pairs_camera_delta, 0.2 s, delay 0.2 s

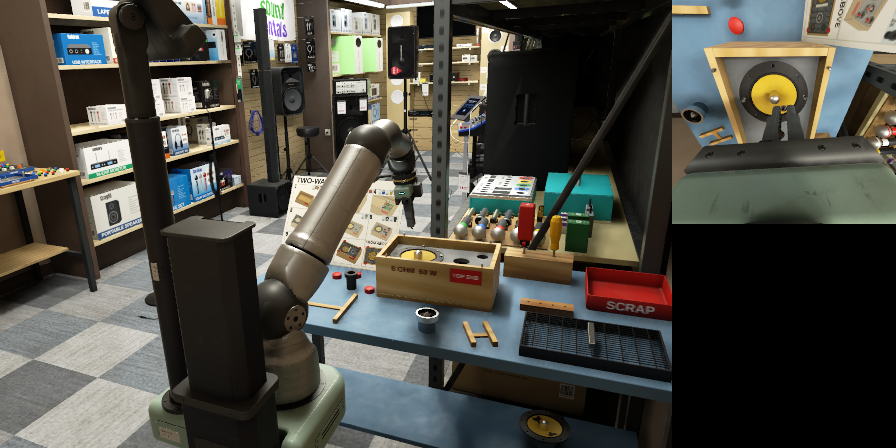R 218 -6 1479, 19 93 32, 29 -37 88, 8. Base. Camera 655, -4 -95 -31

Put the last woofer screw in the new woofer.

position x=-75 y=+18 z=+26 rotation rx=-0.6 ry=+2.0 rz=+9.1 grip=-2 | base forward=+0 left=+0 turn_left=+0.0
